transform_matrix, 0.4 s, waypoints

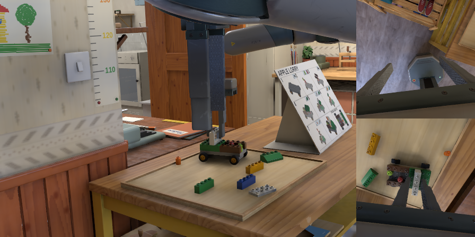R 619 -588 892, 0 0 -100, 98 -21 -1, 29. L 515 87 1090, 0 0 -100, 0 -100 0, 128. Base. Camera 404 717 1212, 24 -95 -20, -97 -24 -5
right matrix: 0.208 0.978 -0.005 0.619 0.978 -0.208 0.002 -0.588 0.001 -0.005 -1.000 0.892; gripper: 0.029
left matrix: 1.000 0.001 -0.002 0.515 0.001 -1.000 0.002 0.087 -0.002 -0.002 -1.000 1.090; gripper: 0.128
base: 0.000 0.000 0.000

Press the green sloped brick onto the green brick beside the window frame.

right matrix: 0.139 0.990 -0.003 0.604 0.990 -0.139 0.003 -0.588 0.002 -0.003 -1.000 0.965; gripper: 0.030
left matrix: 1.000 0.001 -0.001 0.515 0.001 -1.000 0.001 0.087 -0.001 -0.001 -1.000 1.090
